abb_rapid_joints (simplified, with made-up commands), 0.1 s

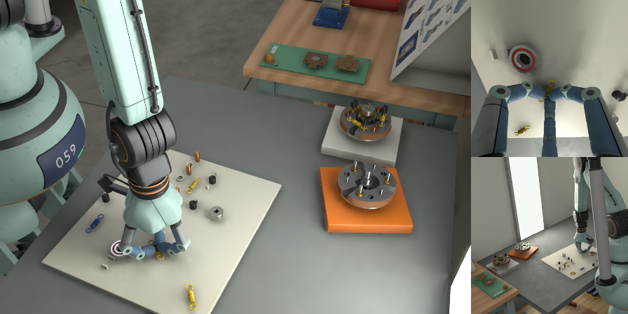R joints 20 37 127 11 10 -84, 338 -134 13, 0 0 -100, 61 79 0, 6, tips 0 -16 133, 7 4 133, -7 4 133. Torso joints 302. Base. Camera 639 -614 717, -24 70 -67, 95 32 0
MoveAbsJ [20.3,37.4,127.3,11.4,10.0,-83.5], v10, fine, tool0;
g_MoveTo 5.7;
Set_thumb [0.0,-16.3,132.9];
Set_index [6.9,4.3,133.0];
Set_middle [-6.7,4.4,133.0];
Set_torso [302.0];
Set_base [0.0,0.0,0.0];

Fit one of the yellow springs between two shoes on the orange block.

MoveAbsJ [20.3,36.4,127.6,10.7,10.7,-82.9], v40, fine, tool0;
g_MoveTo 0.0;
Set_thumb [0.0,-12.0,130.4];
Set_index [1.8,1.4,128.8];
Set_middle [-1.4,0.5,129.5];
Set_base [0.1,0.0,0.0];
